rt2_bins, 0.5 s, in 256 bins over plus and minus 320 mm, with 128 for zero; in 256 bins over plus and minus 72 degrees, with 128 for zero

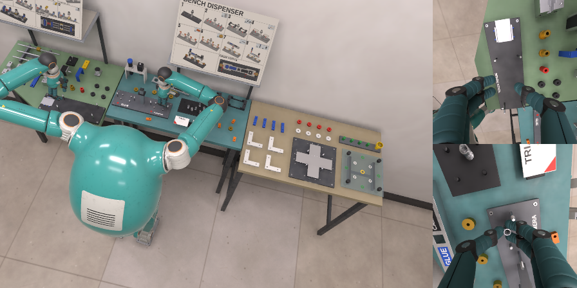R 483 -67 841, -1 -1 -100, -99 15 1, 1, tips 0 -10 145, 12 8 147, -12 8 146. L 314 403 949, 1 0 -100, 98 -19 1, 31, tips 0 25 146, 12 -23 146, -12 -23 146. Base. Camera -600 -367 2462, 49 -1 -87, 21 -97 13

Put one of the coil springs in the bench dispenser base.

0 128 128 124 128 128 128 238 128 124 129 128 131 129 128 131 128 128 129 128 128 128 128 195 128 128 128 128 128 128 128 128 128 128 128 128
